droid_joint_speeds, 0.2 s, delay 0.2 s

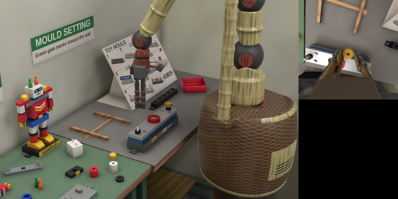R joints -34 2 39 110 0 29 -2, 388 239 134, 1 0 -100, 59 -81 0, 33. Torso joints 343. Base. Camera -1071 1474 1017, 68 -60 -42, -66 -75 0

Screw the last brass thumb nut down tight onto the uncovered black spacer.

[-0.18, -0.07, -0.05, 0.04, -0.04, 0.09, -1.12, 0.83, 0.000, 0.000, 0.000, 0.00]
